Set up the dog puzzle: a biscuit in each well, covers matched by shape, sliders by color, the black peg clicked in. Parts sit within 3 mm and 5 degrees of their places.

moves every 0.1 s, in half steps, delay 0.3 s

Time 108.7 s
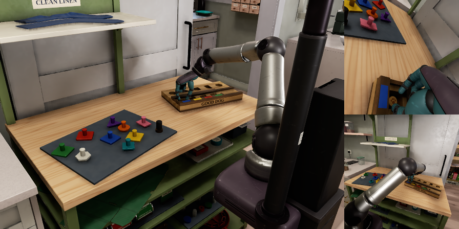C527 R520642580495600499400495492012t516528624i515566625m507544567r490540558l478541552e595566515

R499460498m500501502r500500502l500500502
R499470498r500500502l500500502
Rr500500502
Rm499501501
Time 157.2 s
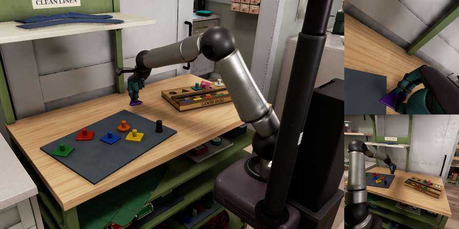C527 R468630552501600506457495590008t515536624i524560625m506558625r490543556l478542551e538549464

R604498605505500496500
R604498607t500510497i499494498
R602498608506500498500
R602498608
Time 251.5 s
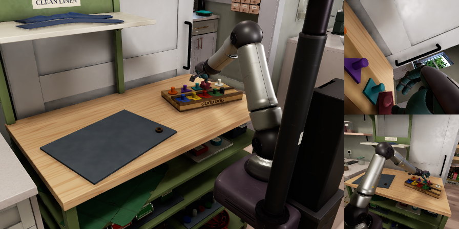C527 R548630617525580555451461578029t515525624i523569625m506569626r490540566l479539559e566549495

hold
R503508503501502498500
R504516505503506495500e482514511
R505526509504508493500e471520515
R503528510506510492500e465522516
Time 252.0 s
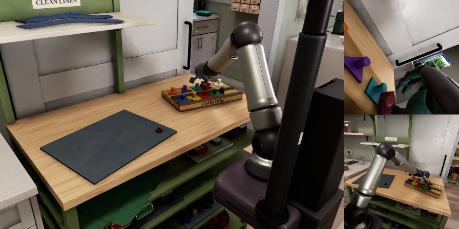C527 R548631617525579555451461578029t515525624i523569625m506569626r490540566l479539559e567550496

R505528509506508492500
R503522510505508494500
R504518507
R504512505
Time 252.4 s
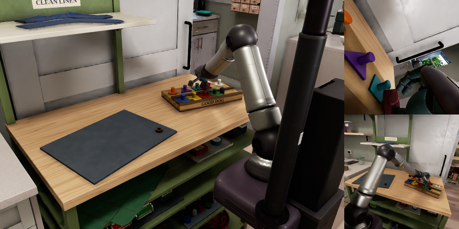C527 R548635619530578556453461579029t515525624i523569625m506569626r490540566l479539559e563553498

R503508503
hold
hold
Rt500506500i500495500m500494500
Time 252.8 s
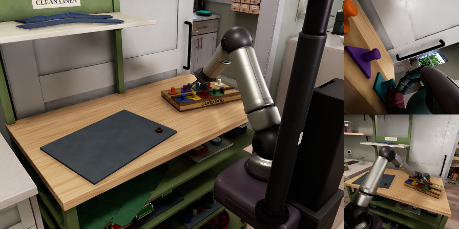C527 R549638620533576556455461580029t515525624i523569625m506569626r490540566l479539559e560555500

Ri500490500
R501500498i500493500m500494500
Rt500504500i500495500m500494500
Rt501500500i501500500m500499500
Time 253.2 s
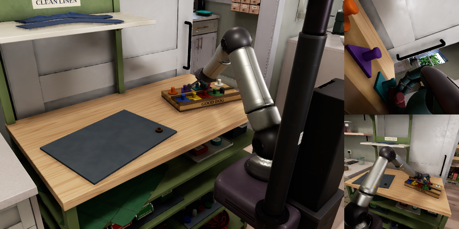C527 R549639621534576556455461580023t515528624i523566625m506566626r490540566l479539559e560555501

Rt501510497i500495498m500495497r500500499l500500499
Rt502521493i498490497m500490496r500500497l501500498
R502498499t503526489i497487495m499487494l501500497
Rt503525489i497486495m499487494r500500497
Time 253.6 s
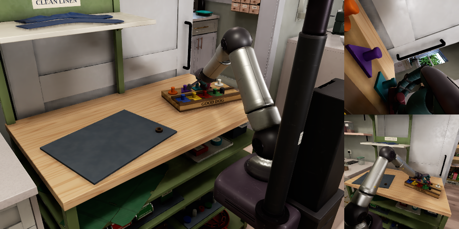C527 R549639621534576556455461580014t515532624i524560625m506561626r490540566l479539559e560555501

Rt502523491m500488494r500500497l501500497
Rt502520492i498487495m500489494r500500497
Rt501518493i499488496m500490495r500500497l500501498
R501496498t501515494i499491497m500492496r500500497l500500498
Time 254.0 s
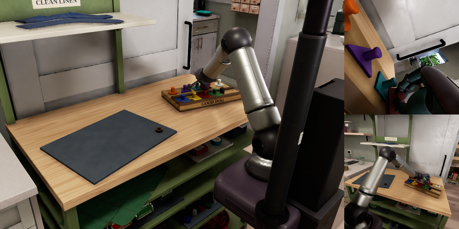C527 R549639621534576556455461580008t516537623i523559625m505559625r490540563l479539556e560556501

R501492498t501513496m500493497l500501498
R501490498t500511496i498493497m500494497r500501498l500501498
R502484499t500510497i499493498
R502482501i499494498r500501499l500501499
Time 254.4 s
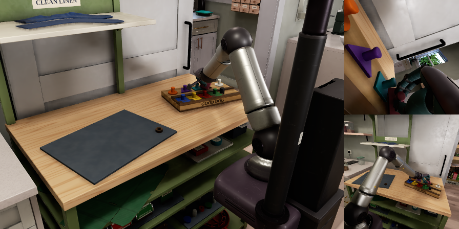C527 R549639621534576556455461580008t515536623i524559625m506559625r490540559l479539553e560555501

R502484501r499501499l500501499
R502490499
hold
Rt501511497m499495498r500501499
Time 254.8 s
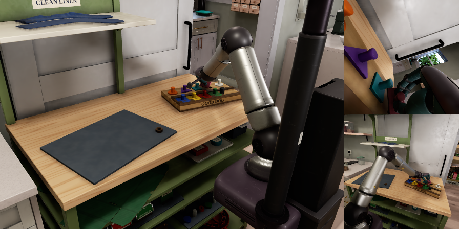C527 R549636621533576556455461580009t515535624i524558625m507559625r490541557l479541551e560555500

hold
Rr500502499
hold
R504492501497504505500
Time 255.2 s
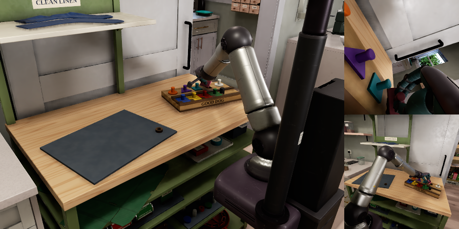C527 R549636621534576556455461580009t515535624i524558625m506559625r490542556l478541551e559555499

R507486504491508513500
R510482507484512525500t501509497
R514480511478516533500
R514480511476518540500i499495498m500496498
R512476513477520542500t501510497
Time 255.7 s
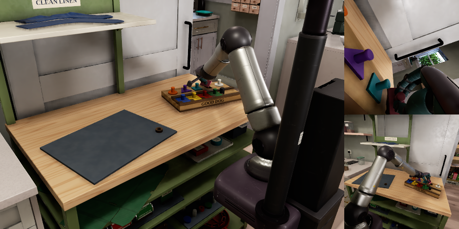C527 R549635621533577554457461581009t515535624i524558625m506559625r490543556l478541551e559555499

R510474514477520542500t501511497i499494498m500495498
R515476514476522540500t501512496
R518480513476522540500i499493498
R521486515474522541500t501512496m500494497
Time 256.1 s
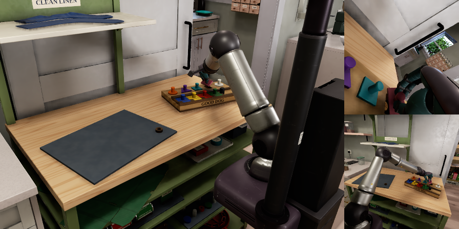C527 R551633623521589542472465589009t515535624i524558625m506559625r490543556l478541551e548559497

R523490516474522541500
R523492516474520541500
R523494516478518533500t501510497m500494498
R520496513484512525500
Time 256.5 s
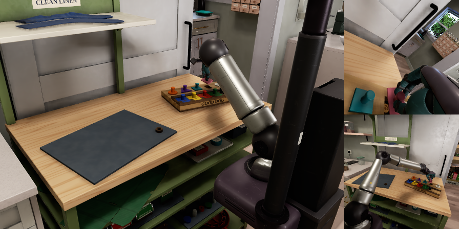C527 R553630625504596528490472596008t515535624i524558625m506559625r490543556l478541551e541565500

R513496509490508515500
Rt501509497i498494498m500495498
hold
R502498499501500502500t501508498i499495499m500496498
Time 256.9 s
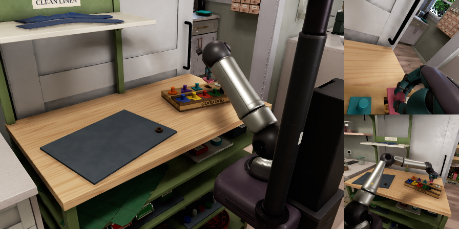C527 R555630627488598517504484599009t515535624i524558625m506559625r490543556l478541551e545568506

hold
hold
R501498498t500507498i499496498m500497498
R501500498t500505499i499497499m500498499
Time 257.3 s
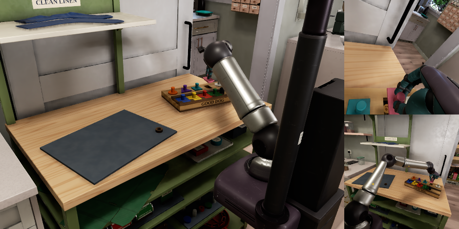C527 R556630627485598515506486599009t515534624i524558625m506559625r490543556l478541551e546569507

R502512499r500499501l500500501
R501526502t501506498
R503538503498502501500
R503542503t500505498
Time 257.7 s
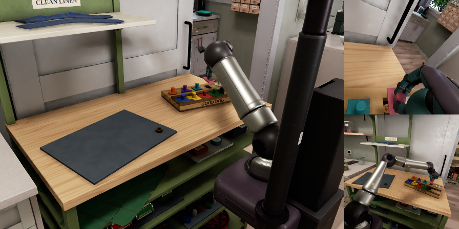C527 R556630627484598515506486599009t515534624i524558625m507559625r490543556l478541551e546569507

R502534501499502502500r500500501l501500501e495518512
R502524499t501507498i499495498m499497499l501500500
R501514496t501510497m499496498r500501499
R498508492t501511497i499494498m500495498l500500499
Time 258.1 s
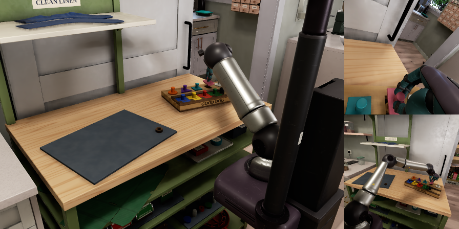C527 R556634628484598514506486599010t515534624i524558626m507559625r490542557l478541552e546570509

R498506494496500501500t501512497m500495498
R499506498490500503500t501512497i499493498
R504510505483500505500
R505512509477500507500t501509497i498494498
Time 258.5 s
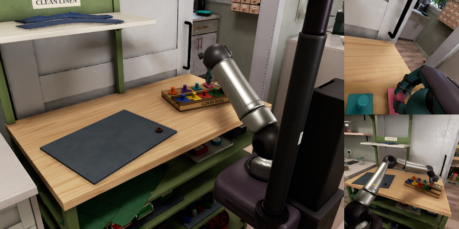C527 R556638628483598514507487599009t515534624i524558625m506558625r490543557l479541552e546572509

R504508507481500506500t501507498i498496498m500497499
Rt501505498m500498499
R502500499t501504499i499497499
Rt501506499i500496499r500499501l501500501
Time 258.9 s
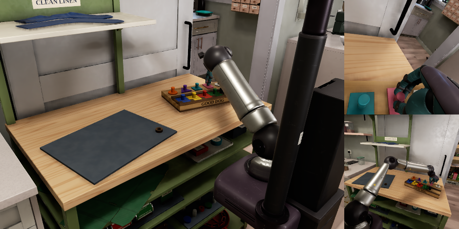C527 R556640628481598507507494600009t515535624i524558625m506558625r490543556l478541551e547574512

Rt501510497i499494498m500496498
Rt501511497r499500500
Rt500508498i499495499m500497499r500501499l500500499
Rt500502500i500499500m500499500
R501498498t500499500i500501500m500501500r501500500l499500500
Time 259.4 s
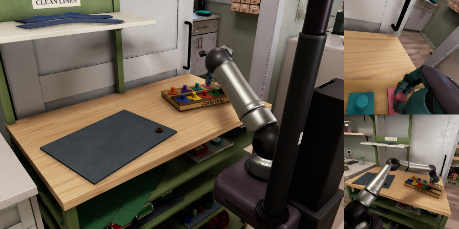C527 R556640629480598502507499600010t515534624i524558626m506559625r490543557l478541551e549576515

Rt500497500i500503500m500503500l500500501
Rt500495500i500505500m500505500
Rt500490500i500511500m500511500r500498504l501498503
R500494500t500492500i500509500m500508500r499499504l500499503
R500482500t500496500i500505500r499499503l501498503
R502464499t500496500i500504500m500504501r500500502l501499504
R501436498t500485500i500514500m500515500r500500502l501499504
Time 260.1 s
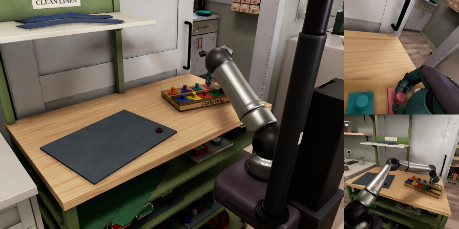C527 R556640629480598502507500600022t515528625i524565626m506565625r491542558l478541553e549576515

R501412498t500474500i500526500m500526500r500500502l500501503
R501388496t500471499i500528500m500532500r500500502l500500502
R500372494t500478498r500500502e516478491
R501372489i500510498r500500502
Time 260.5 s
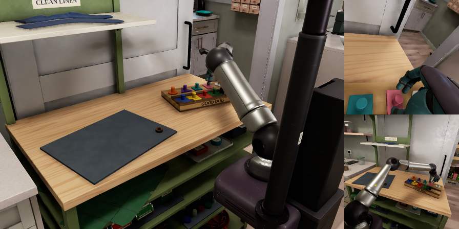C527 R556637629480598502507499600035t515522625i524572626m506572625r490541562l479539557e549575514

R501386483
R499418475r500499501
R499452469r500499501
R498476473
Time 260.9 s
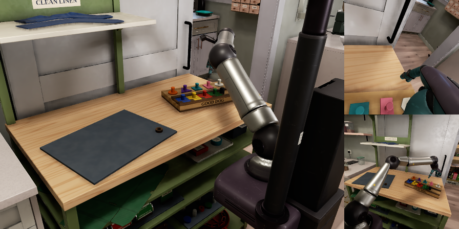C527 R556618628480598502507499600096t515489623i524603625m506606626r490541565l479539559e552571512

hold
R500496492
hold
hold
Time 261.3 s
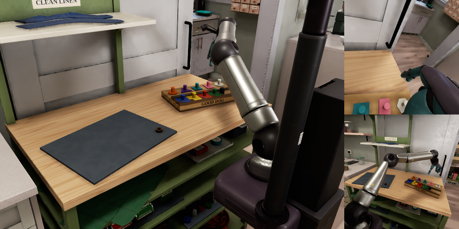C527 R556608625480598502507499600096t515488623i524606624m506607626r490540566l479539560e552567509

hold
hold
hold
R501498498
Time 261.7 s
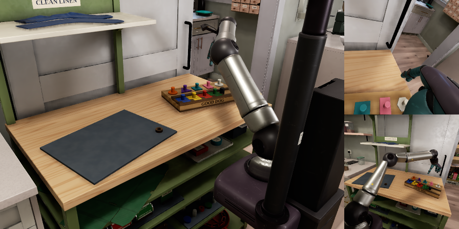C527 R556608624480598502507499600096t515488623i524606624m506607626r490540566l479539560e552566508

hold
hold
hold
hold
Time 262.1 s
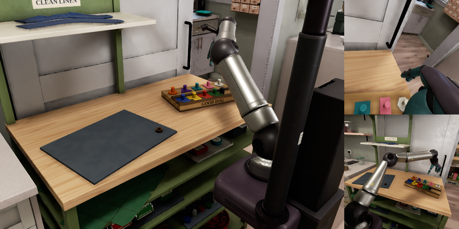C527 R556608624480598502507499600096t515488623i524606624m506607626r490540566l479539560e552566508

done
